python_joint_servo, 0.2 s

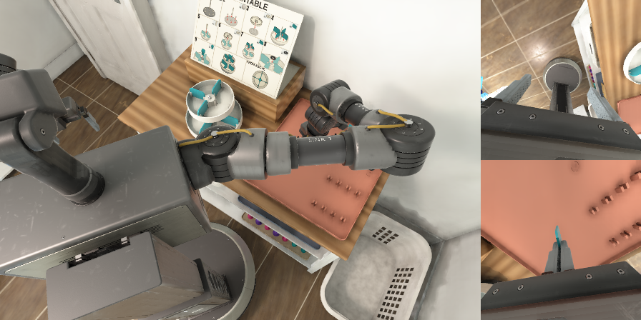R joints 75 117 -97 131 -70 -8 5, 141 -578 104, -1 -1 -100, -99 -12 1, 3. L joints 122 18 -94 131 -74 27 -155, 371 110 312, 0 0 -100, 0 -100 0, 110. Torso joints 754. Base. Camera -242 -226 1003, 44 -11 -89, -35 -93 -6
right.servo_j([1.311, 2.048, -1.697, 2.280, -1.226, -0.143, 0.081])
right.gripper.move(0.003)
left.servo_j([2.133, 0.322, -1.643, 2.288, -1.286, 0.468, -2.697])
left.gripper.move(0.110)
torso.move(0.754)
base.move(0.000, 0.000, 0.000)

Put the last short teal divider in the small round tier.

right.servo_j([1.240, 1.890, -1.627, 2.311, -1.224, -0.172, 0.409])
right.gripper.move(0.000)
left.servo_j([2.134, 0.323, -1.642, 2.288, -1.286, 0.470, -2.698])
